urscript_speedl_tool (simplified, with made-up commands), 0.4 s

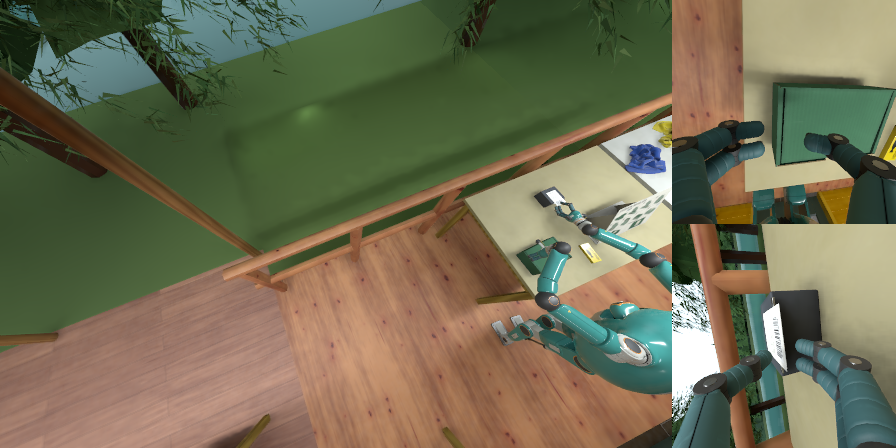R 1511 1537 737, -15 33 93, 5 94 -33, 25, tips 0 -22 145, 12 21 147, -12 21 147. L 1168 1459 361, 19 98 10, 89 -21 40, 38, tips 0 28 130, 12 -27 130, -12 -26 130. Base. Camera 1616, -6 92 38, 100 7 0

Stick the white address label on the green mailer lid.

right: speedl(in_tool([0.009, -0.003, 0.028, 0.03, -0.01, -0.01]), a=5)
right: rq_move(202)
right: set_thumb([0.000, 0.000, 0.000])
right: set_index([0.000, 0.000, 0.000])
right: set_middle([0.000, 0.000, 0.000])
left: speedl(in_tool([0.000, 0.000, 0.000, 0.00, 0.00, 0.00]), a=5)
left: rq_move(178)
left: set_thumb([0.000, 0.000, 0.000])
left: set_index([0.000, 0.000, 0.000])
left: set_middle([0.000, 0.000, 0.000])
set_base([0.000, 0.000, 0.000])
